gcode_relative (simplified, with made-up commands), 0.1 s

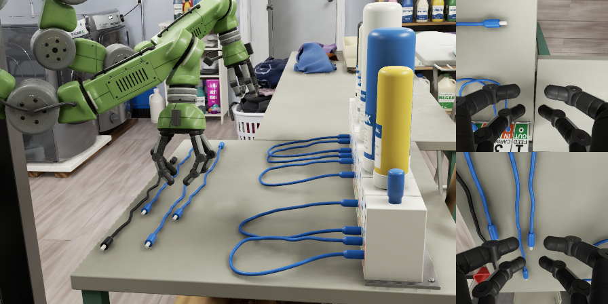R 415 -118 71, 0 -28 -96, 100 -1 0, 26, tips 18 -21 130, 18 21 130, -18 16 147, -18 -17 147. L 483 398 134, 30 0 -96, 0 100 0, 26, tips 18 21 131, 18 -21 130, -18 -16 146, -18 16 146. Base. Camera 709 -1188 463, -17 94 -29, 98 17 -4

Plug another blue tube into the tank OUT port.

T1 G91 G1 X0.0 Y2.6 Z-10.0 A0.0 B0.0 C-0.8 S26.3
T2 G91 G1 X0.0 Y0.0 Z0.0 A0.0 B0.0 C0.0 S26.1
